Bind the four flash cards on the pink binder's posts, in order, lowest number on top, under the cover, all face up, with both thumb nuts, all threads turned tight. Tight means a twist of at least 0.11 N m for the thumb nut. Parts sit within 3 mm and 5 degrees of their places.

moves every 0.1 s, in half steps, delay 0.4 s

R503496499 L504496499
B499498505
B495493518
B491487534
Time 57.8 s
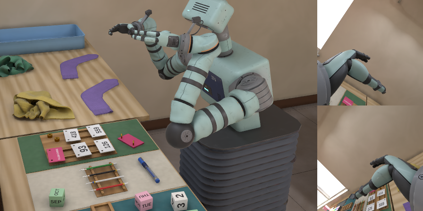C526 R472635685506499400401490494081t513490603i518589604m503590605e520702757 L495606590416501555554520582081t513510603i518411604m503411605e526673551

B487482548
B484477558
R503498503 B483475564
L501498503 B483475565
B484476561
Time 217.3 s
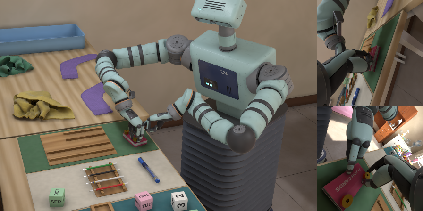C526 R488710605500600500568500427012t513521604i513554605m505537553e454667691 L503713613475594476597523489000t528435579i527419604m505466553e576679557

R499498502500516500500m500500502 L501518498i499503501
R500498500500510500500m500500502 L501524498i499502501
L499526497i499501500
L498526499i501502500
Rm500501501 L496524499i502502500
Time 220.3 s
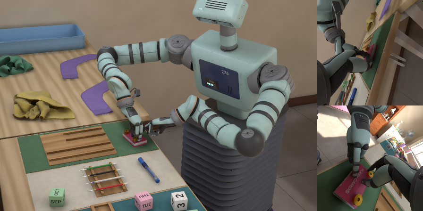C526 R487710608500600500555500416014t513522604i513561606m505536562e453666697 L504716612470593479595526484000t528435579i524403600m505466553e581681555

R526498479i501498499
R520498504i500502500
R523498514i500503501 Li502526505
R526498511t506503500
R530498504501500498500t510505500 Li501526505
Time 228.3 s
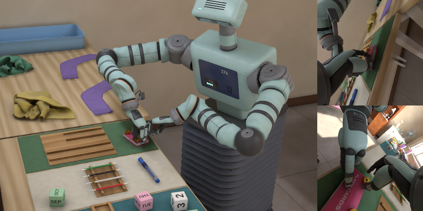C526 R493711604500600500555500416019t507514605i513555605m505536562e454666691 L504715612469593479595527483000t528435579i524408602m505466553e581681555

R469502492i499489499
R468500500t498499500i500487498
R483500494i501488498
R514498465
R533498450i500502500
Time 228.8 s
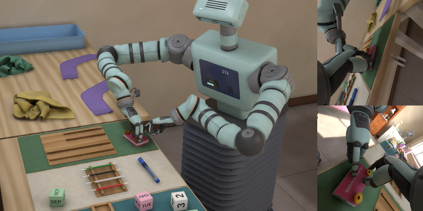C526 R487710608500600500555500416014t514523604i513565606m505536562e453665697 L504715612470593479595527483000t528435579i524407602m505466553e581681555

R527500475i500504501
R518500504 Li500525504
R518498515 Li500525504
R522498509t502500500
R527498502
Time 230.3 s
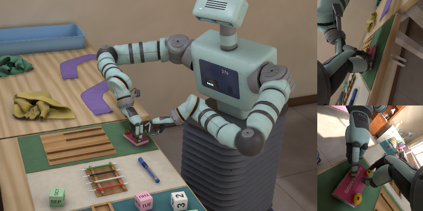C526 R488710608500600500555500416013t515525604i513563606m505536562e453665696 L504715612470593479595527483000t528435579i524407601m505466553e581681555

R534498467i500502501 Li500526504
R531498483i500503501
R522500503
R520498509 Li500526505
R522498505
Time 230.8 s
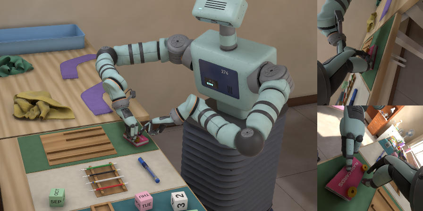C526 R485711605500600500555500416010t513522604i513553604m505536562e454666694 L504715612470593479595527483000t528435579i524408602m505466553e581681555

R525498502t505503500
R515498507t506507500
R487498525t507511500 Li500525504
R468500532t505511499 Li500525504
R468500515t501504499
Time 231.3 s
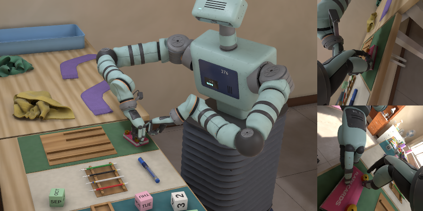C526 R491711604500600500554500416016t508517605i513556605m505536562e454666691 L504715612470593479595527483000t528435579i524408602m505466553e581681555

R473500498t498499500
R475500494i500492499
R478500497i500490498
Ri500490498
Ri501492499
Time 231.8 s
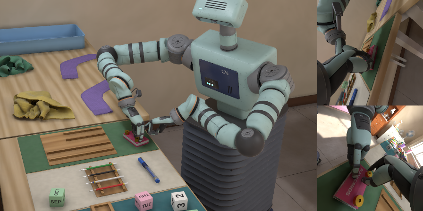C526 R489710608500600499555499416011t515525604i513563606m505536562e453665696 L504715612470593479595527483000t528435579i524408602m505466553e581681555

Ri501495499
Rt500499500 Li500525504
hold
R494498500
R485498499i500499500
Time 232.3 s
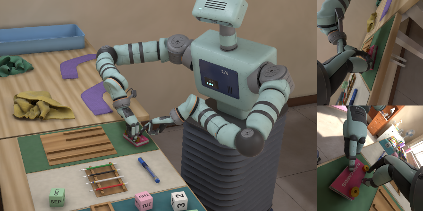C526 R485711608500600500554500416010t513523605i512555605m505536562e453665697 L504715612470593479595527483000t528435579i524408602m505466553e581681555

R501500485i500501501
R528500467i500503501
R535498471i500503501
R526498492
R519498506
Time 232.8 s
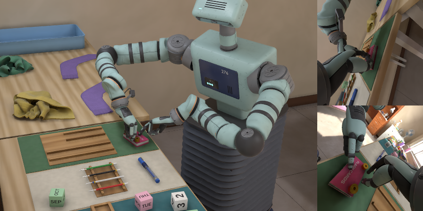C526 R483710607500600500554500416009t513522605i513552604m505536562e453665697 L504715612470593479595527483000t528435579i524408602m505466553e581681555

R518498508
R511500512
R496498520t504504500
R487498515t505505499
R485500501t502503500
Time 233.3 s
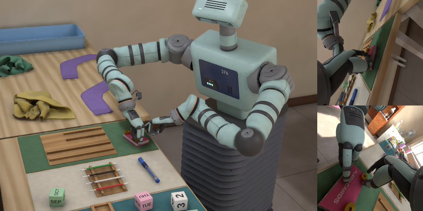C526 R490710604500600500555500416013t510520605i513555606m505536562e454666691 L504715612470593479595527483000t528435579i524408602m505466553e581681555

R489500494502504494500t500501500
R495498496504508489500t499499500
R496498499506512483500
R494498498508516477500 Li500524504
R496500499509518473500
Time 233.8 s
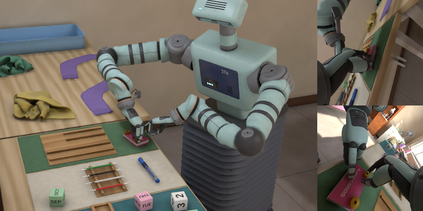C526 R488711606501600500554500416010t514523605i513556606m505536562e454665694 L504715612470593479595527483000t528435579i524408602m505466553e581681555

R496500499509518472500
R496500499510518470500
R496502499509518472500
R494502500511518472500
R496504501511520472500
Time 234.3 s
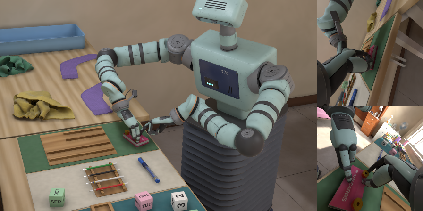C526 R488710606521598505542496409011t513522604i513556606m505536562e454667695 L504715612470593479595527483000t528435579i524408602m505466553e581681555

R496504501509520472500
R496504501509518472500
R497504501509518472500
R497504501509518473500e502510507
R497504501506514481500
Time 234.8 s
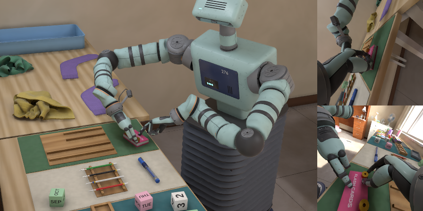C526 R488710606548587507523496403011t513523604i513556606m505536562e454670697 L504715612470593479595527483000t528435579i524408602m505466553e581681555

R498502499504510487500
R500502500503506491500
Rt499499501
hold
Rt498498500
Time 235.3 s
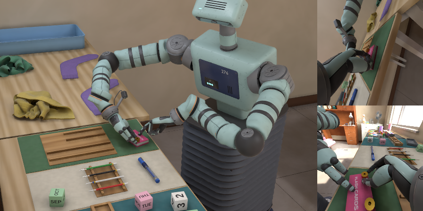C526 R487711606568573504507499400010t513523604i513556606m505536562e455672699 L504715612470593479595527483000t528435579i524408602m505466553e581681555

R502500501500500500500
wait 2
R503500499498496499500t498497500i499501499
R504498499498494499500t498496500 Li501524505
R507500498500494500500i500502500
R509500499500492500500
R506502500 Li501524504
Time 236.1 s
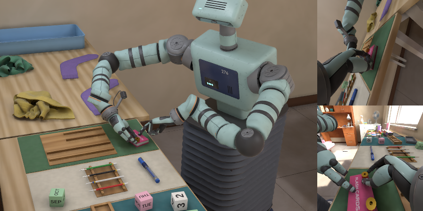C526 R487711606570571504505500400011t513523604i513556606m505536562e455673700 L504715612470593479595527483000t528435579i524408602m505466553e581681555

R504502499500496500500
Rt499499501
hold
Rt499500501
Rt498500500
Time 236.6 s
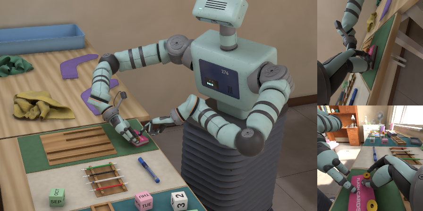C526 R489711606570571508511500401015t513520604i513558605m505536562e455674698 L504715612470593479595527483000t528435579i524407602m505466553e581681555

Rt498501500
hold
R500502500t498504500i499497500
Rt499507499i500495500
R500504500t499507499i500495500
Rt499507499i501494500
Rt498503500i500494500
Rt499508498i501492498
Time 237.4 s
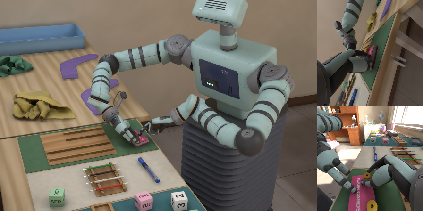C526 R489711606570571508512500401013t514521605i513556605m505536562e455674697 L504715612470593479595527483000t528435579i524408602m505466553e581681555

Rt500522491i503479490m500500498
Rt503534482i507469481m500500497
Rt503536480i503468479
Rt503535481i498471481m500500497
R491500497500504500500t504533482m500500497
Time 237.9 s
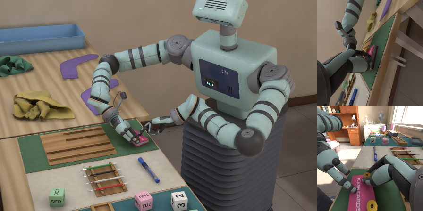C526 R489711606570571508512500401006t515525605i514551606m505536562e455674697 L504715612470593479595527483000t528435579i524408602m505466553e581681555

R489502501500524500500 Li500525504
R488502504499544502500t503533481m500500497
R487502506499554502500
R489500507500556500500t500526484i505474483m500500497 Li501527505
R492500510500552500500t498524486
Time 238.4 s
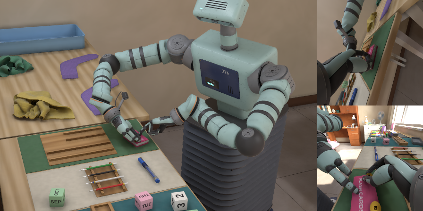C526 R491711606571571506509500400000t516529604i515547604m505536558e455675697 L504715612470593479595527483000t528435579i524407602m505466553e581681555

R498500512500546500500t492493506i498509503m500500507 Li500528505
R496498511499534497500t492494505 Li500529505
Rt493496504
Rt496507497i502488496 Li499529505
R497500501500502500500t499522488i505473488m500500498 Li499530505
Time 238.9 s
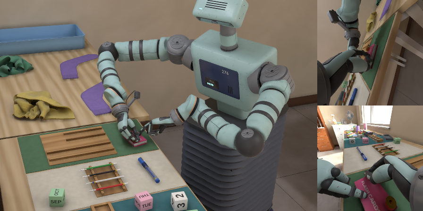C526 R490712605565571473462500407000t520541600i515544603m505536554e454665708 L504716612470593479595527483000t528435579i525405601m505466553e580681555

Rt503533477i508464477
Rt502531479i507467479m500500497
Rt499523484m500500497 Li499531505
R501498503
R501496503t496516488i506474482m500500497 Li498532505
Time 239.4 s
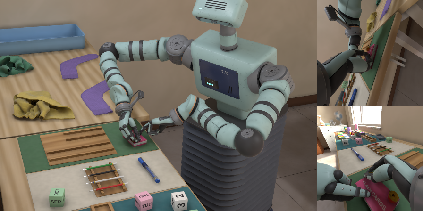C526 R490711606562570466452500412000t517541602i514545604m505536561e454666711 L504716612470593479595527483000t528435579i525406601m505466553e580681555

Rt495514490i505479485
Ri504482487m500500497
Ri504482488 Li498532504
Rm500500498 Li498532504
R501498498t494513491m500501498
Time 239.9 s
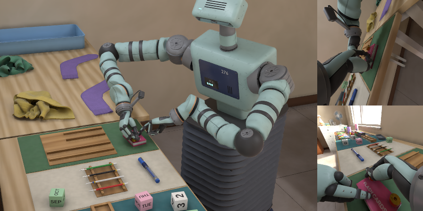C526 R490711606562571466452500412000t523551596i516536599m505537556e454666711 L504715612470593479595527483000t528435579i525406601m505466553e580681555

Rt494512492i503483486 Li498533504
hold
Rt495512493
Rt495511494i502485487
Rt497510494
Rt496506498i500491491m500500501 Li498533504
Rt494489507i497508500m500499505
Rt492471512i494524504m500499507
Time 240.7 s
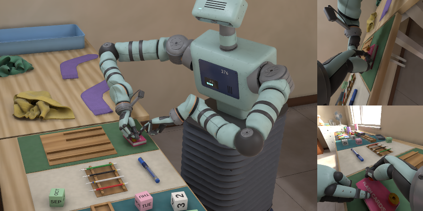C526 R490711606562570466452500412000t525551596i516535598m505538553e454666711 L504715612470593479595527483000t528435579i524407602m505466553e580681555

Rt493469510i493527504m500500505 Li498533504
Rm500500502
Rt494483502i495516502m500500502
Rt496492500i498504501m500500503
Rt497496499i499499501
Rt497499498i499497501
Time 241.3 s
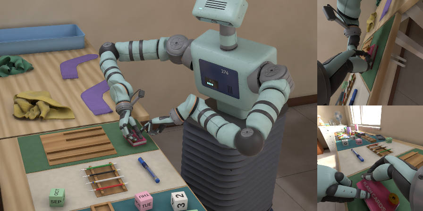C526 R490711606562571466452499412007t520527607i513557601m505537559e454666711 L504715612470593479595527483000t528435579i524407602m505466553e580681555

Ri500497501
Rt498500498i500498501
Rt498501498
R500500500t497501498i500499501
R497500501t497501498
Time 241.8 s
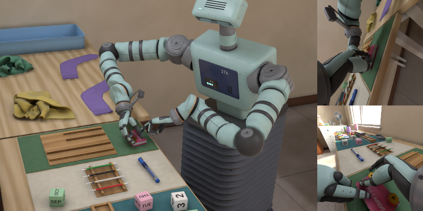C526 R490711606562570466452500412021t515517607i512563603m505537562e454666711 L504715612470593479595527483000t528435579i524408602m505466553e581681555

R497496501
R500492500t497501498i501499501
R500480500t499500500
R501468498t501500501
R503472499i500499500
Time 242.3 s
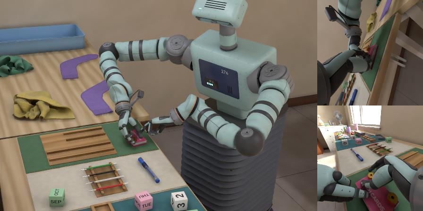C526 R489711606562570466452500412019t513518604i512562604m506537562e454666711 L504715612470593479595527483000t528435579i524408602m505466553e580681555

R503486499
R501494498t501500501
hold
hold
hold
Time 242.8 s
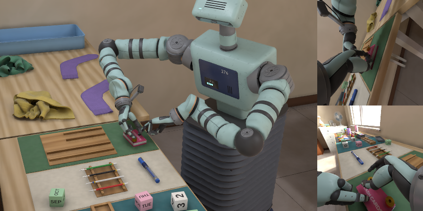C526 R489706606562570466452500412018t512518604i513561605m506537562e454662712 L504715612470593479595527483000t528435579i524408602m505466553e581681555

hold
hold
hold
hold
hold
R503498499
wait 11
Li499531503
R501500498500496500500t500501500
R498500499500486500500i500499500
R494500498502474501500
R491500495501466503500
R492500493499460502500
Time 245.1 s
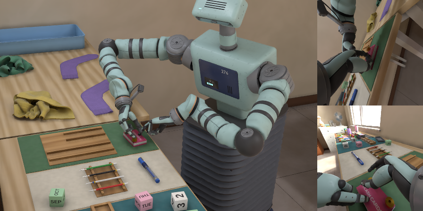C526 R489705606562570466452500412018t513518605i513561605m506537562e454662712 L504715612470593479595527483000t528435579i524408602m505466553e581681555

R493504496500458500500 Li499530504
R495508496500464500500
R499514497500478500500
R501516498500490500500
R500516500
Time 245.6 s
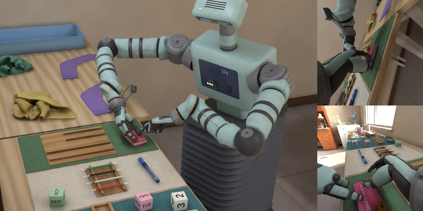C526 R488706606568571483476500403017t513519605i513560605m506537562e453661707 L504715612470593479595527483000t528435579i524409602m505466553e581681555

R500512500 Li499530504
R502506501
R501502498
R501500498
hold
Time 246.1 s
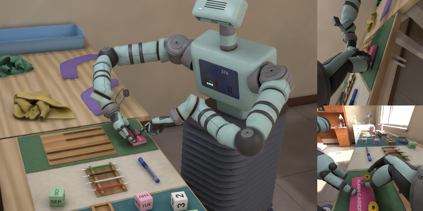C526 R487710606570571496494500400017t513519605i513560605m506537562e454669703 L504715612470593479595527483000t528435579i524408602m505466553e581681555

Li499529504
R500500500
hold
Rt499499499
hold
hold
Rt498499500
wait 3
R501500498501480498500t499501500i500497500
